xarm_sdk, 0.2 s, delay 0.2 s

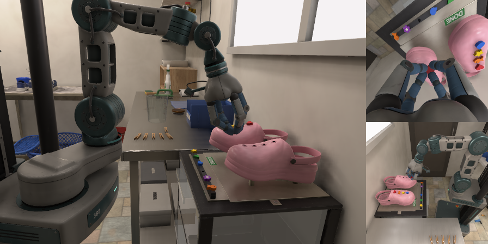R 499 184 166, 35 2 -94, 80 51 31, 9, tips 0 -11 156, 21 0 159, 0 17 157, -12 0 155. Base. Camera 425 -481 366, -10 96 -27, 99 12 3
arm.set_servo_cartesian([498.7, 183.7, 165.9, 161.7, 9.5, 119.3])
arm.set_gripper_position(48)
arm.move_thumb(0.0, -11.2, 155.8)
arm.move_index(21.0, 0.0, 158.7)
arm.move_middle(0.0, 16.9, 157.0)
arm.move_ring(-12.4, 0.0, 154.9)
base.move(0.0, 0.0, 0.0)

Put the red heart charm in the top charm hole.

arm.set_servo_cartesian([575.0, 181.7, 183.9, 168.4, 16.5, 154.2])
arm.set_gripper_position(0)
arm.move_thumb(1.0, -7.0, 153.8)
arm.move_index(-0.3, 1.0, 147.6)
arm.move_middle(3.0, 2.2, 149.1)
arm.move_ring(-4.5, 1.0, 151.2)
base.move(-0.1, 0.0, 0.0)
